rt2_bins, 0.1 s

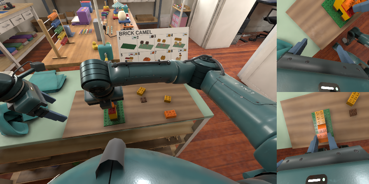R 407 50 851, 38 2 -92, 4 -100 0, 31. L 395 232 870, 20 -28 -94, -82 -57 0, 100. Base. Camera 108 -13 1206, 68 -12 -72, -17 -99 0

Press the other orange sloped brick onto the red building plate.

0 128 128 127 128 128 128 255 128 128 128 128 128 128 24 128 128 128
